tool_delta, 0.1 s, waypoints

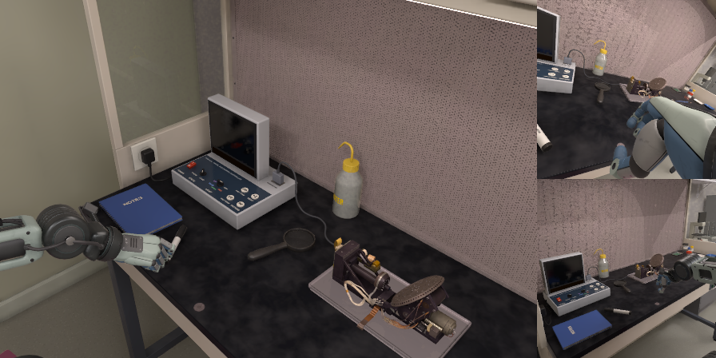R -229 703 744, 13 92 37, 98 -17 7, 19, tips 13 17 91, 14 61 92, 5 37 62, -8 34 56, -18 33 50. Camera 837, 0 56 83, 100 -1 0

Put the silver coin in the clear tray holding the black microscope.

R463524533485473509501t500500500i500500500m500500500r500500500l500500500
